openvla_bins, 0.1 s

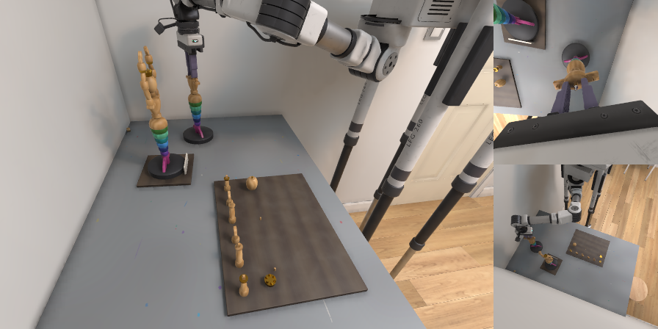R -186 -314 806, -3 80 60, -50 -54 68, 22. Base. Camera 495, 3 -80 -60

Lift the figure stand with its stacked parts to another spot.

128 128 128 128 128 128 0 128 128 128
